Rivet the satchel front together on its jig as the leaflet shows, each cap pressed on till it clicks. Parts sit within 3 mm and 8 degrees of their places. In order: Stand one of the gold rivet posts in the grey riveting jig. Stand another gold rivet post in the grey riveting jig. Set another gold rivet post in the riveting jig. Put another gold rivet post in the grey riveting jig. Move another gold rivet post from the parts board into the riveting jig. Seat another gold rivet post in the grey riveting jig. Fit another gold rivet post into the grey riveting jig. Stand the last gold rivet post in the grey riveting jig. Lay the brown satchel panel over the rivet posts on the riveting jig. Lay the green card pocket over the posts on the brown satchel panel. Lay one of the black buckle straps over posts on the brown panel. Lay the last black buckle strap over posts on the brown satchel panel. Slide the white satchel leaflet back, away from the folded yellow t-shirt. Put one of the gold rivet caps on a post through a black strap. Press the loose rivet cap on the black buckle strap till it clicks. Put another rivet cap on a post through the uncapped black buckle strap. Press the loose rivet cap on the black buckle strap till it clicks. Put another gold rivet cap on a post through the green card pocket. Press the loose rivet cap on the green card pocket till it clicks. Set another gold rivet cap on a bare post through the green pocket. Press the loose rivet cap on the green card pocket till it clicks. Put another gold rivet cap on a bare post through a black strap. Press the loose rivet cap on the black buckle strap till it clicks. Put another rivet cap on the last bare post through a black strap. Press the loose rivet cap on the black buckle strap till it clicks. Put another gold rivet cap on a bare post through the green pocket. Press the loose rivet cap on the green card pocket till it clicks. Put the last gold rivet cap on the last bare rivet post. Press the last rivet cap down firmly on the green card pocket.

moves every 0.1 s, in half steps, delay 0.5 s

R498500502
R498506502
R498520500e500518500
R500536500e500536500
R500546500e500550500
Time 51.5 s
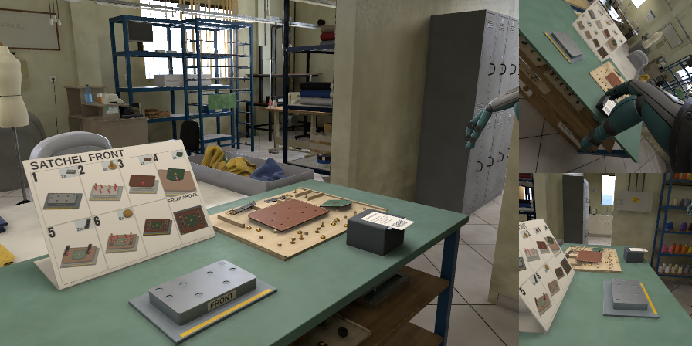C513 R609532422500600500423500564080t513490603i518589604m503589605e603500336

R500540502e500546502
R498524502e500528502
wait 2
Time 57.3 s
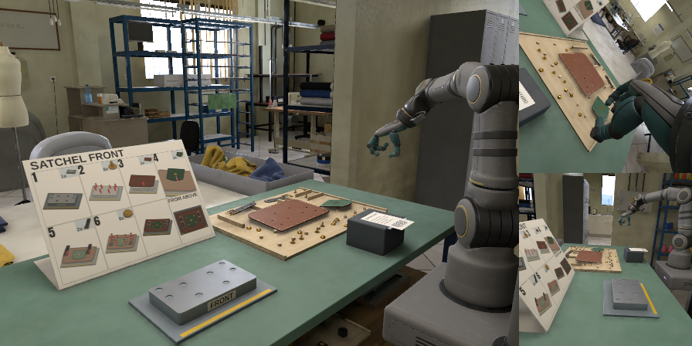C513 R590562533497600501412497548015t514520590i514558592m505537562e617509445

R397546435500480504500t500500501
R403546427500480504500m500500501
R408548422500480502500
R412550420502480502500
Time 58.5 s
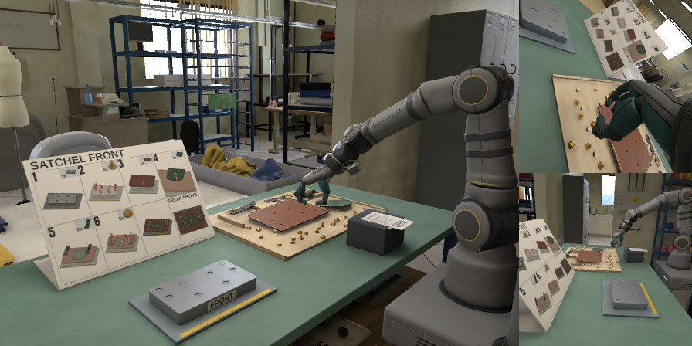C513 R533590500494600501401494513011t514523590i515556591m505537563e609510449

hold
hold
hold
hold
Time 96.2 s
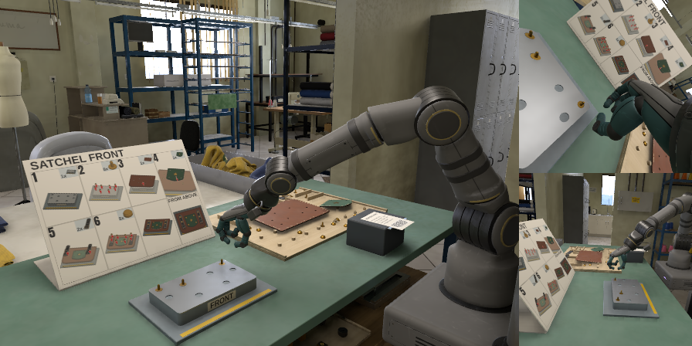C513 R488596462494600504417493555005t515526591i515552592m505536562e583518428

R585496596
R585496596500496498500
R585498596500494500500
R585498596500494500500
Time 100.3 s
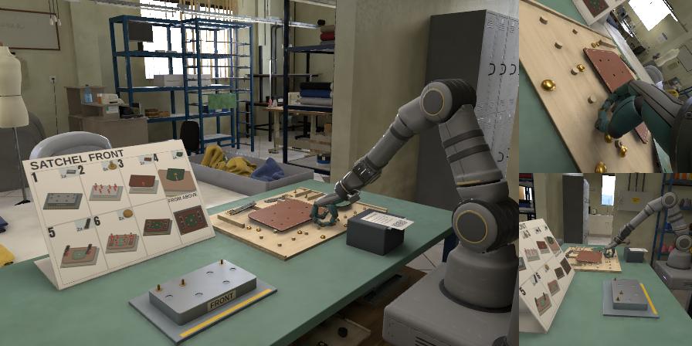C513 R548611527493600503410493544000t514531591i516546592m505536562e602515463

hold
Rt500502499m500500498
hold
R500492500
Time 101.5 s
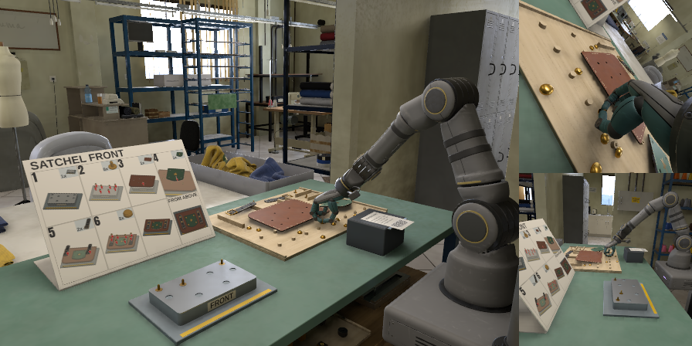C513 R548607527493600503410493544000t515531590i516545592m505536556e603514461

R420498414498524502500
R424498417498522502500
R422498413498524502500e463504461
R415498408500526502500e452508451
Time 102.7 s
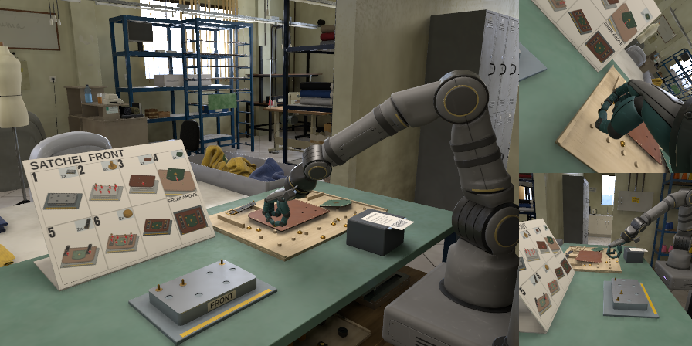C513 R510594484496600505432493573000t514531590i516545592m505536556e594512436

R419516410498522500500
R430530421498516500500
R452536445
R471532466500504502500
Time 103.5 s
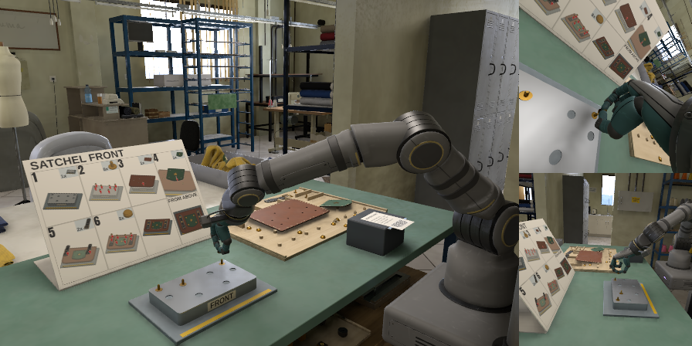C513 R479597450498600506458493591000t514531590i516545592m505536556e570532419

R500498502
hold
hold
hold
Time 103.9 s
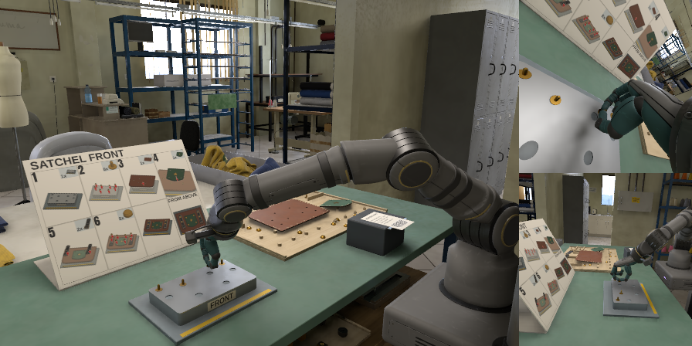C513 R475601445497600506460493591000t514531590i516545592m505536556e566537418

R502508500
R504516498
R504518498
R504514500t501502499i500498498
R502510502
R502508502m500500501
R498504502i500498499
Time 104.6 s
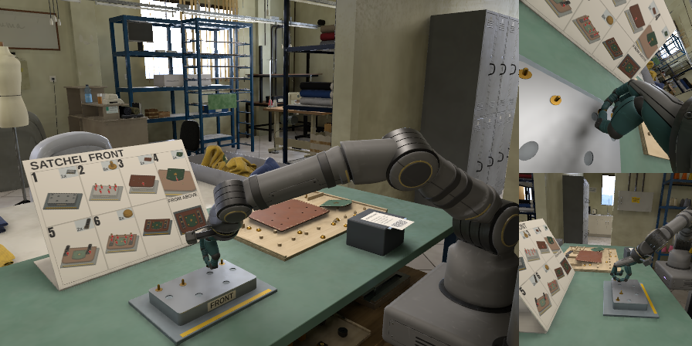C513 R475602445497600506460493591000t514531590i516545592m505536556e566537417

R496502500
R494500498
R494500498
hold
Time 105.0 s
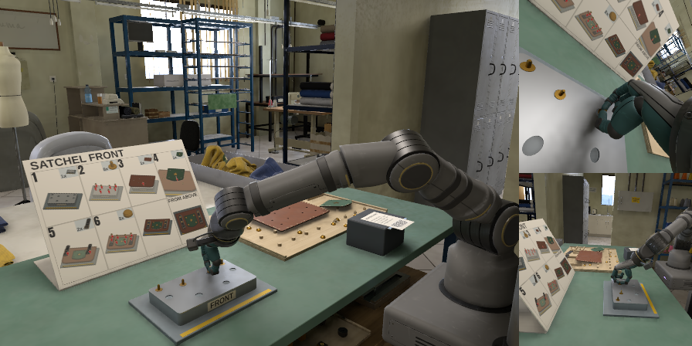C513 R475605445497600506460493591000t515531590i516545591m505536556e566538417

hold
hold
Rt500501499
Rt500501500i500499500
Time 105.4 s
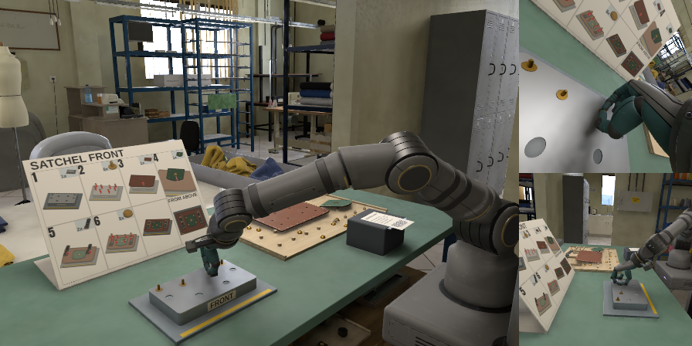C513 R475605444497600506460493591000t515531590i516545591m505536557e565539417

Rt500499500i500501500
Ri500502500
Rt500498500i500502500
Rt500497500i499503500
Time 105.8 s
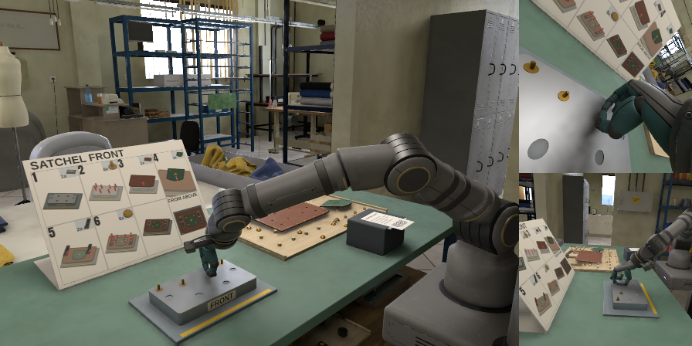C513 R474605444497600506460493591000t515531590i516545592m505536557e565539417

Rt500496500i499505500m500500502
Rt500498500m500499503
Rm500500504
Rm500500502
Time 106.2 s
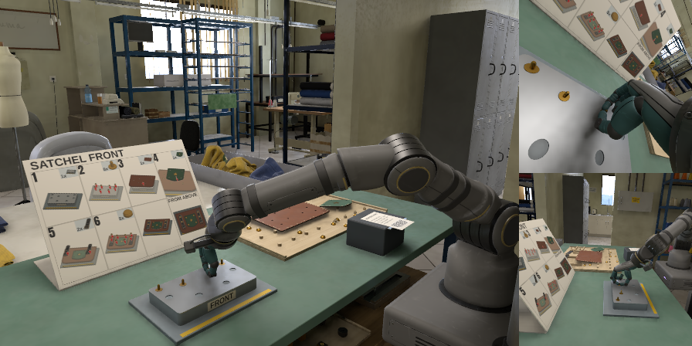C513 R474605444497600506460493591000t515530590i516546592m505536557e565539417

Rm500500502
R500492502m500501501
R502482502
R510468505
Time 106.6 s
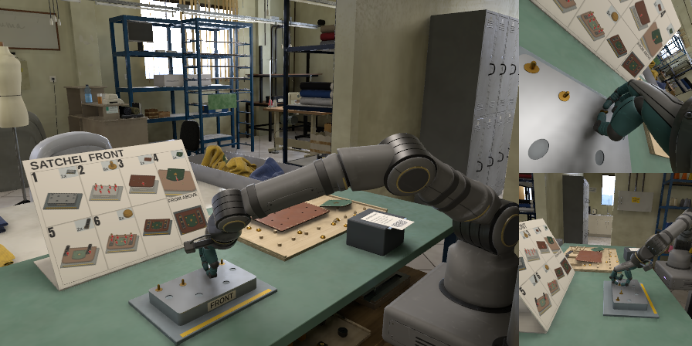C513 R474605444497600506460493591004t515527590i515551592m505536559e565539417

R519458509
R521460511
R519470511
R513484507
hold
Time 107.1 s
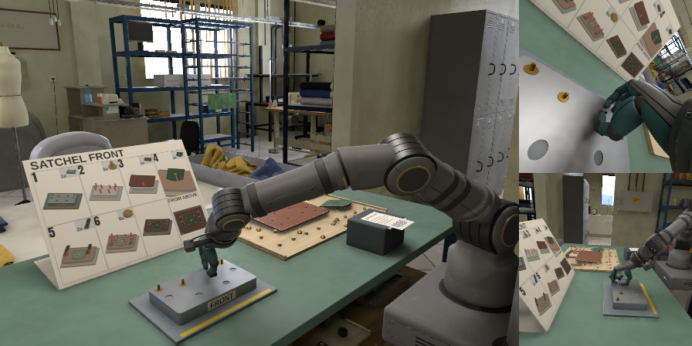C513 R474604444497600506460493591005t515527590i515552592m506537562e565539417

hold
hold
Rt500499501i500502502m500500501
Rt500494506i499509508m499500509
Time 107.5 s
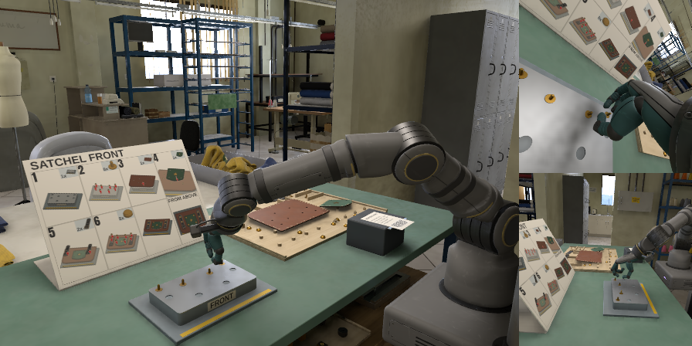C513 R477598446497600506460493591005t515527590i515552592m506537562e568534418

Rt500481513i498522513m498512529
Rt500473513i501531510m498531539
Rt500471506i501525503m498548531
Rt498480500i504514499m500536515
Rm500522502
Rm501511499
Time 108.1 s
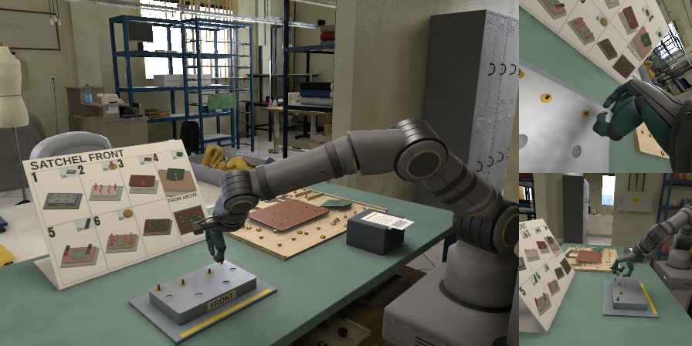C513 R478597446497600506460493591008t515525592i514555595m505536565e569533418

Rm500507499
R502498502t500505501i501499500m500499500
R509484511t500511501i501493500m500491500
R520466523t500515501i500489500m500488500
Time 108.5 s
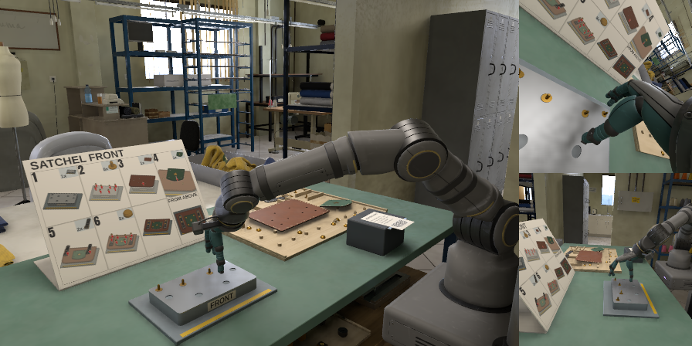C513 R478597446497600506460493591076t514494604i515586605m503579606e569533418

R539460545500502500500t500512500i500491499m500488500
R561466568498506498500t500511500i500490500m500488500
R576480585498510498500t500512500i500488500m500488500
R583490590498510498500t500513500i500488500m500488500
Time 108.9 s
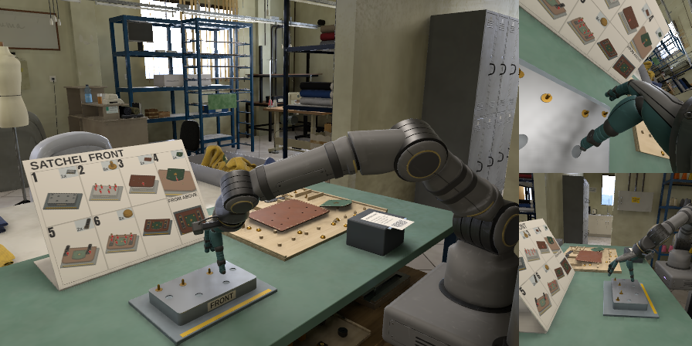C513 R478597446497600506460493591080t513491604i517586605m503588605e569533418

R583498592498512498500t500511500i500489500m500488500
R583500592498512498500t500501500i500498500m500499500
R585500594496512498500t501512497i500491498m500495498
R585498594498510498500t500502500i500496500m500496500
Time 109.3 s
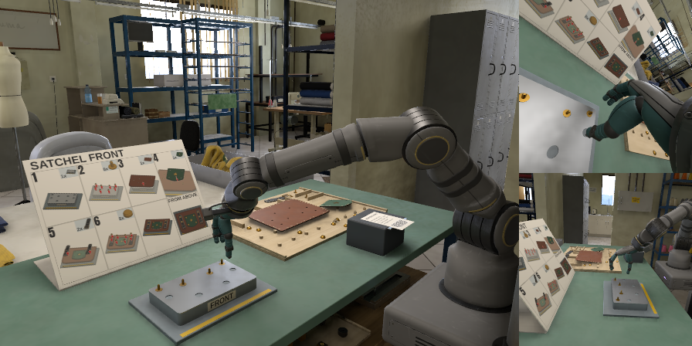C513 R484591452497600506461493592054t513507605i518574605m503573605e574527420

R585498594498510498500t500508498i500494499m500496499
R583500592498512498500t499497501i500502501m500500501
R583500592498512498500t500502500i500498500m500499500
R585500592498512498500t501513497i500491498m500495499
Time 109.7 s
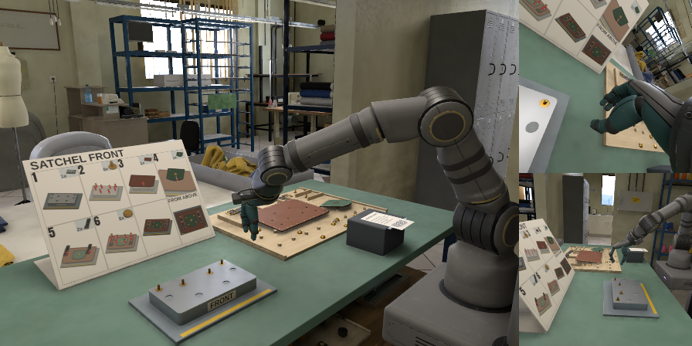C513 R498590468498600505467495594029t513519605i518561605m504560606e583519425

R585498592498512500500t500500501i500499500m500499500
R585498594496512500500t499495501i500503501
R583500594496512498500
R583502592498510498500
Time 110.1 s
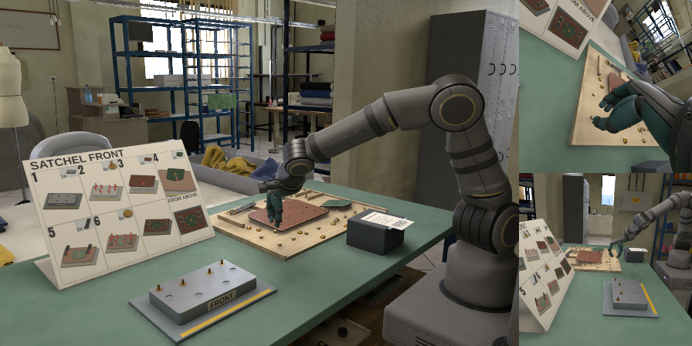C513 R515590487499600503474497597020t513524604i518556605m504558605e593513433

R578508587498510498500
R572518579
R557526562500506500500
R537528541
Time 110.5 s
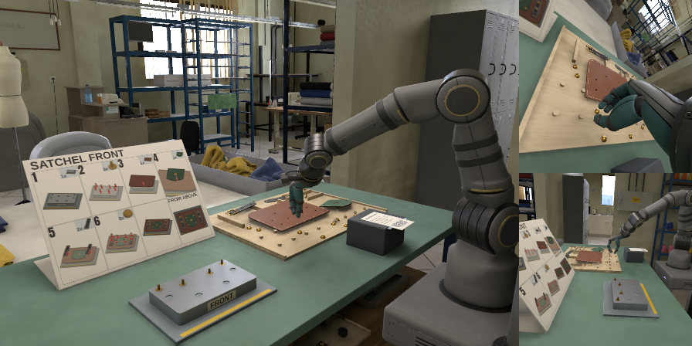C513 R530590503499600501481499598018t513525604i518555605m503556605e598511439

R518518521
R507510510500500500500
hold
hold
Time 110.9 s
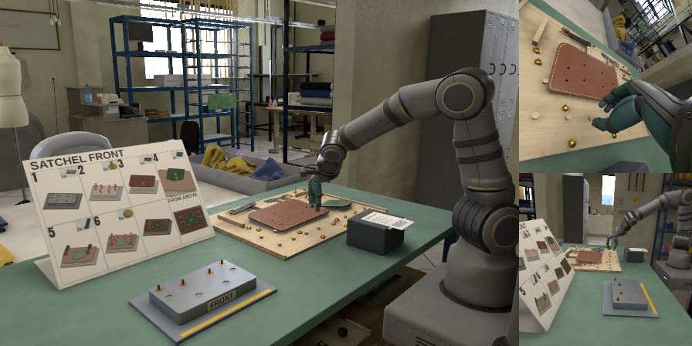C513 R544592518500600500486500599021t512522604i518556606m503556605e599511442

hold
hold
hold
R494512498
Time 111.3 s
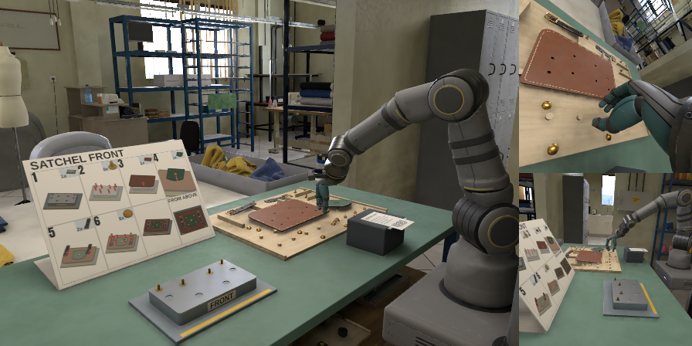C513 R548595522500600500487500599021t512522604i518556606m503556605e597511443

R490526497
R484544495
R482550495
R486548497
R492538499
R500528496
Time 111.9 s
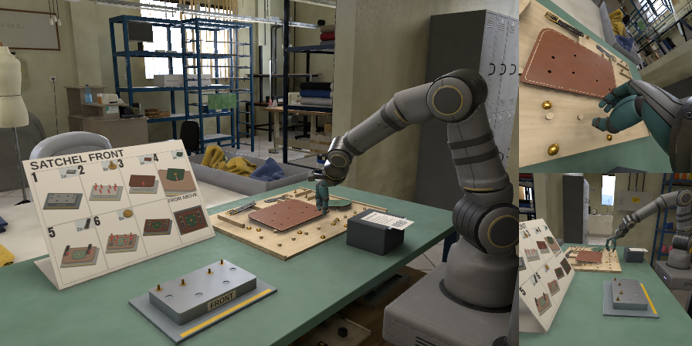C513 R547597522500600500487500599021t512522604i518556606m503556605e595512442

R501518492
R501508490
R501502490
hold
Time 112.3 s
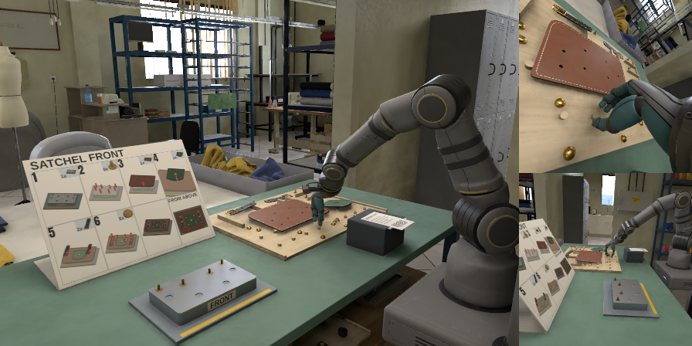C513 R544606521500600500487500599021t512522604i518556606m503556605e588515443

hold
hold
R505500492
R511500481
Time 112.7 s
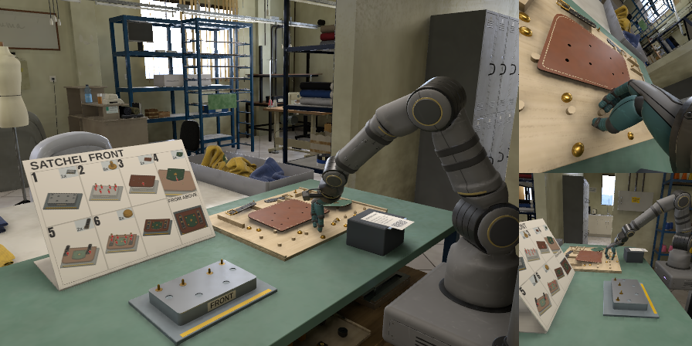C513 R544608519500600500487500599021t512522604i518556606m503556605e587515442

R516500469e514492475
R521502462i500497499m500498500
R520502467
R514500475i500496499
R509500485m500498499
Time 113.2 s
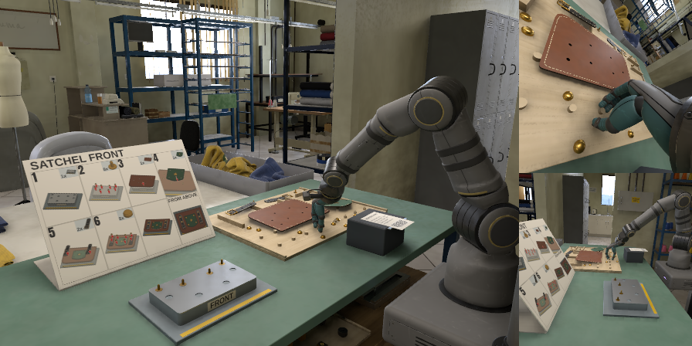C513 R545608518500600500487500599022t512522604i518558606m503557605e588515441

R504500494i499496499
hold
Ri499496499m500498500
Rt501500500i499496499
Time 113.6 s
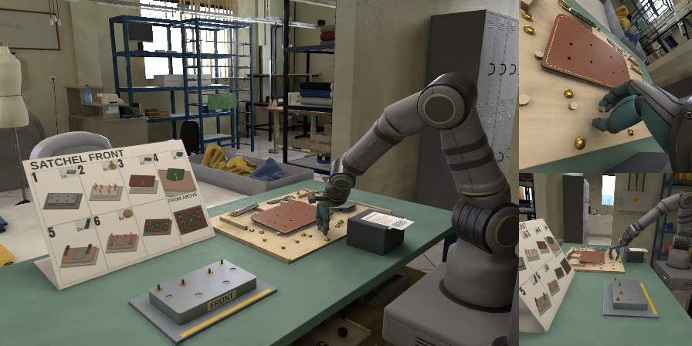C513 R547608513499600500487500599023t512522604i518558606m503557606e591513437

R500498500
R500482502
R498464506i500495499
R497440510m501499499
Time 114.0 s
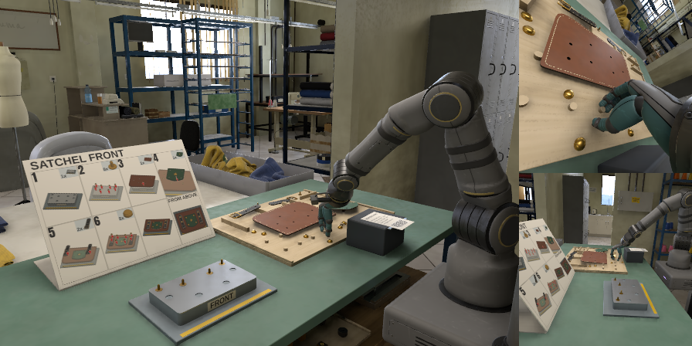C513 R548608511500600500487500599022t512522604i518557605m503556605e592513436

R495428512i500500501m500501500
R495436510i500503501
R499452508
R498474506
hold
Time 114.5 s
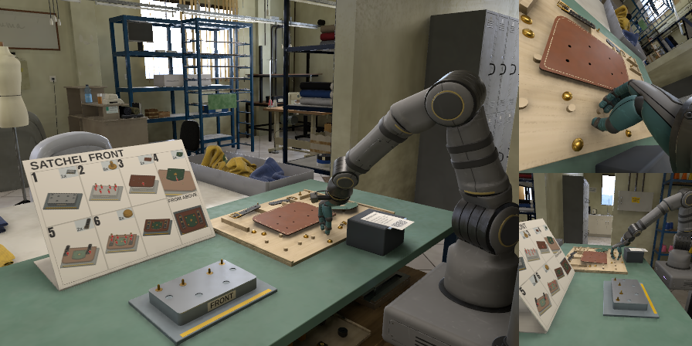C513 R548606511500600500487500599020t513522604i517554605m503555605e594512436

hold
hold
hold
hold
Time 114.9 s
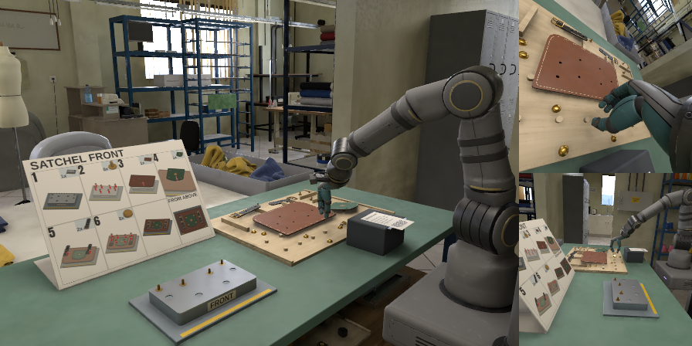C513 R547594513500600500487500599020t513522604i517555605m503556605e603510439

hold
Ri500502500
Rt499492502i499510502m500493495
Rt500481502i498522502m501482480
Rt500473499i496527498m502481467
Rt500475497i496522496m501490467
Rt500484497m501498481
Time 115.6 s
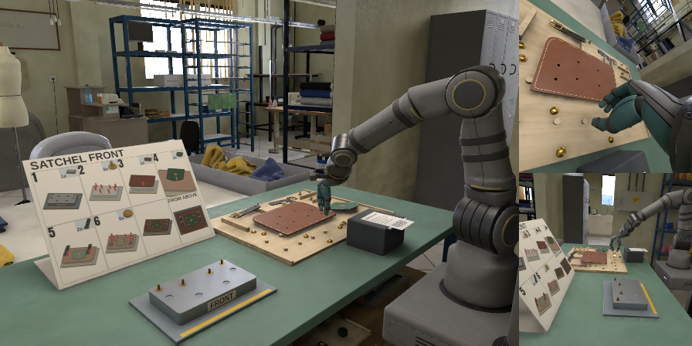C513 R547593513500600500487500599021t513522604i517556605m503556605e604509440

Ri499506498m500499492
Rm500500496
hold
R493500513500500502500t500505501i500495501m500501498
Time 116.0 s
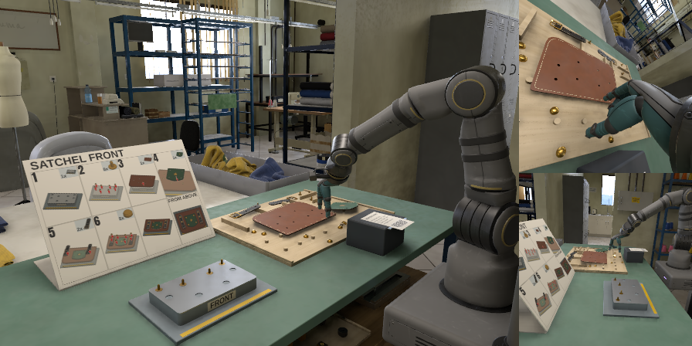C513 R547593513500600500487500599045t513501606i515581606m505536578e604509440

R480500533499498508500t500509500i500490498
R464498559499496516500t500512494i500489494
R452500582498494524500t500513488i500488487
R443500596498494528500t500511488i500489489
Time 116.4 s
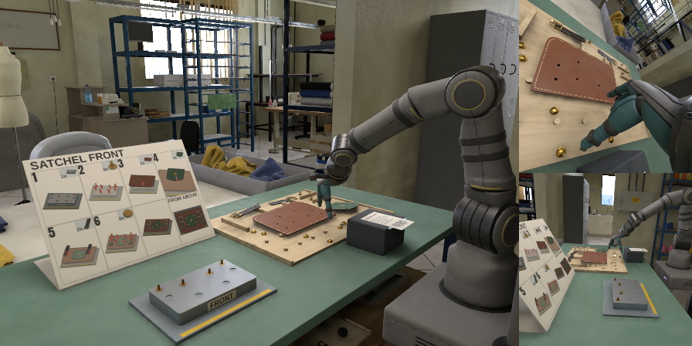C513 R547593513500600500487500599060t513490603i513589604m505536563e604509440

R439500603498494530500t501511492i501489494
R437500605498494532500t501511496i501490498
R439500603498492532500t501509498i501490499
R439500605498492532500t501510499i501489499
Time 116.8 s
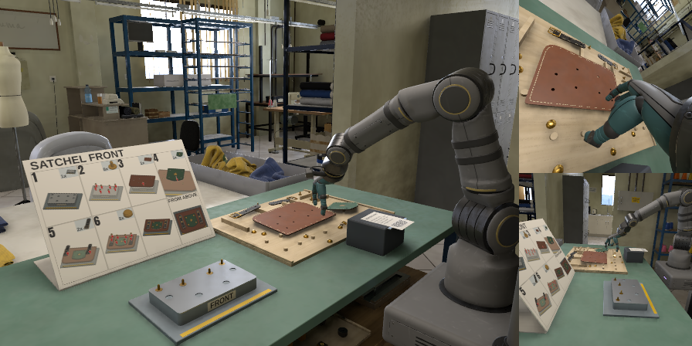C513 R543593519494600499486500599042t513501601i513576600m505537563e598511440

R439498603500494532500t501508500i501495500
R437498603500494532500i501495500
R437498601498494534500t500505500
R439506601498494532500t500499499i501494498m500500499
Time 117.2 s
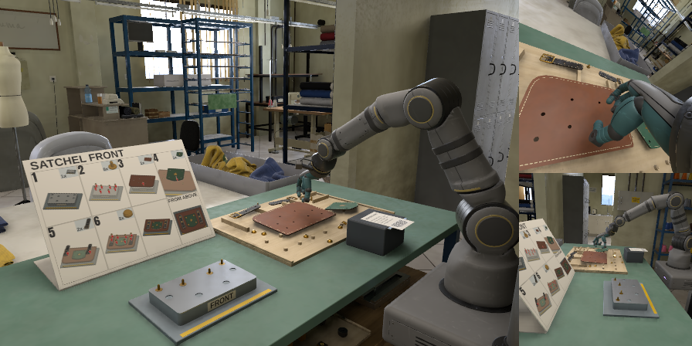C513 R531593537477597497482499598021t514515591i514562592m505537563e589516451

R443516594498494530500t500497500i500499500m501500500
R450536580500496522500t500501500m501500500
R462556559501498514500t500506498i500495498m500500499
R475564540t500501500i500501501m499500500
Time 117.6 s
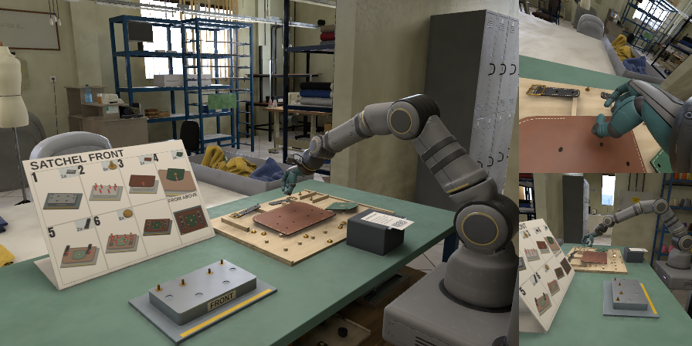C513 R520593555460591495479496598008t515525591i515554591m505537563e587524468

R484554523t500501499i500499500
R491534513t500499501i499503501m500500501
R494516504
R498506502500500502500
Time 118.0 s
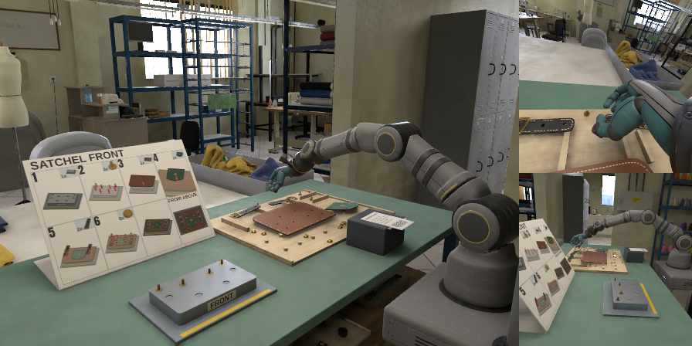C513 R509599572446584492476494597005t515526590i515550591m506537562e584545487

hold
hold
hold
hold
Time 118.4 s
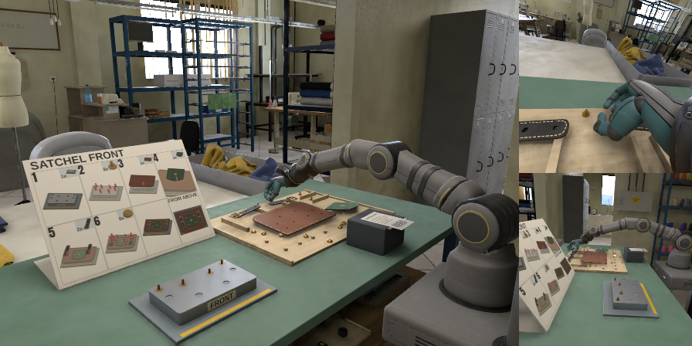C513 R507606575445583492476494597004t515527590i515551591m505537562e583553490

hold
hold
hold
R500498498
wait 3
R502498500
hold
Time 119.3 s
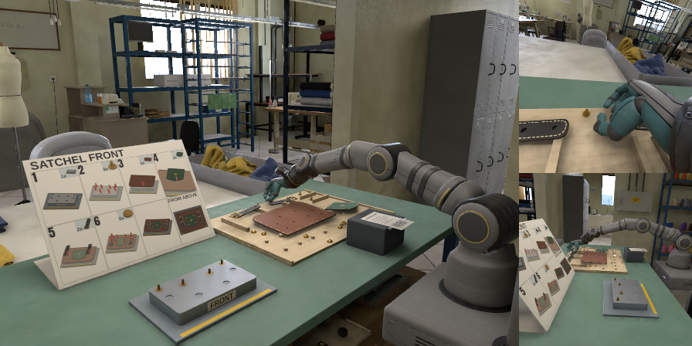C513 R507606575444583492476493597005t515527591i515552591m505537563e583554490

R500500500
R486502497
R471506492
R461514489
R463520489
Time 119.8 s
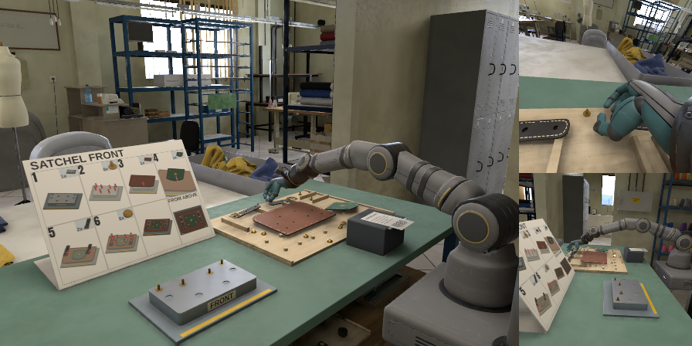C513 R507606575444583492476493597005t515527591i515552591m505537563e583554490

R475520494
R488514497
R498508500
hold
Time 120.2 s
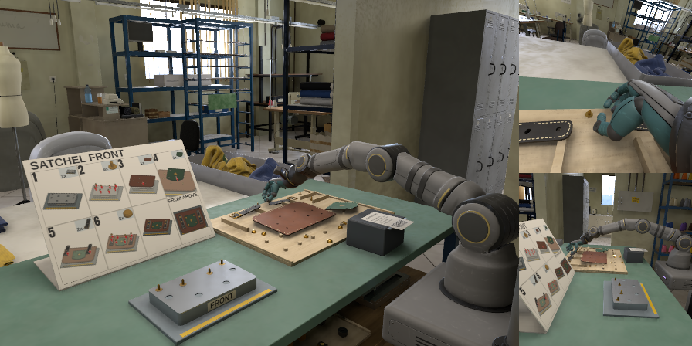C513 R505607575444583492476493597005t515527591i515552591m505537563e582555490

hold
hold
hold
hold
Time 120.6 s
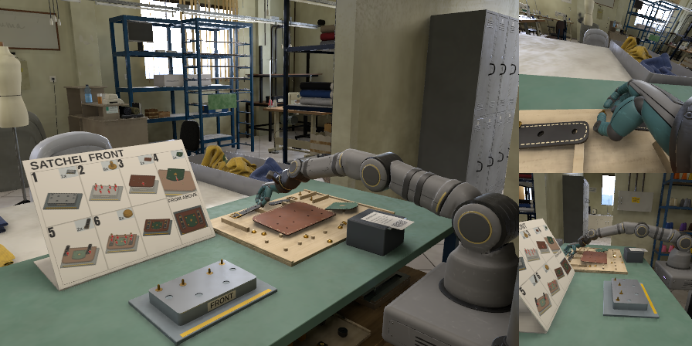C513 R499610573444583492476493597005t515527591i515552591m505537563e579561489

hold
hold
R498498500
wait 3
R502500500t500503500i500498500
Rt500506500i501495500
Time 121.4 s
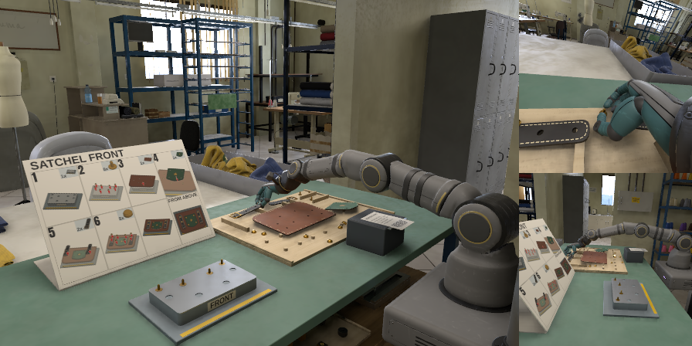C513 R499611573444583492476493597005t515527591i515552591m505537563e579561489

hold
Ri500495500
Rt500502500i500495500
Rt500499499i500499499
Rt500501498i500499498m500500498
Rm500500497
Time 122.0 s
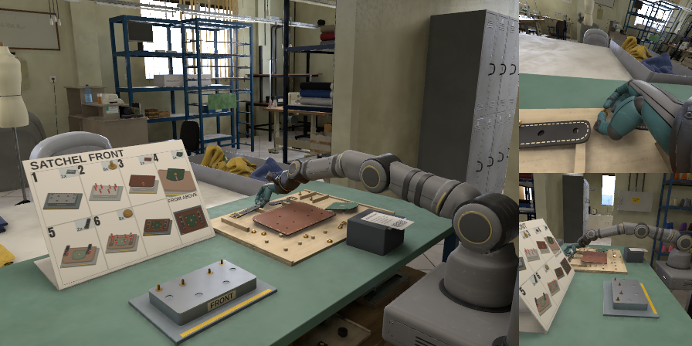C513 R499611573444583492476493597001t515529591i515550592m505537563e579561489

Rt500503499i500498499
Rm500500497
hold
Rm500500498
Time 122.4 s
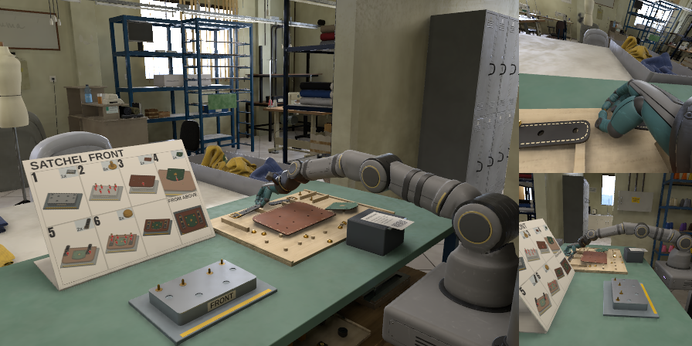C513 R499611573444583492476493597000t514531591i516546592m505537562e579561489

Rm500500498
hold
R500496500
R500484500
